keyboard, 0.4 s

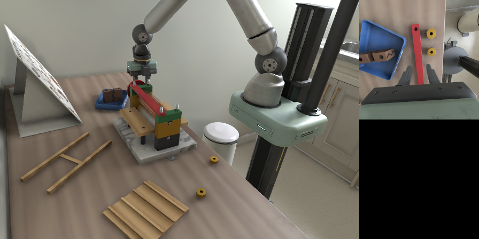R -122 450 996, 0 100 0, 86 0 51, 38. Base. Camera 506, 4 50 86, 100 -8 0

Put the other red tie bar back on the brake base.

> f37
